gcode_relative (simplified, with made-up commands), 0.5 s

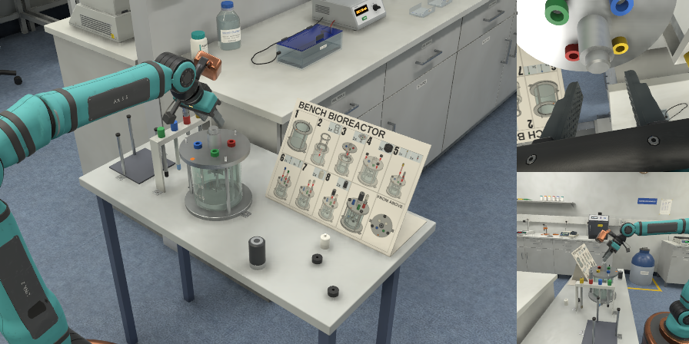R 609 227 271, 52 24 -82, -42 91 0, 46. Camera -20 -1125 1072, 41 73 -55, 86 -51 -3

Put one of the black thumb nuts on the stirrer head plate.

G91 G1 X64.2 Y75.8 Z-38.3 A-4.4 B12.1 C-36.0 S45.6
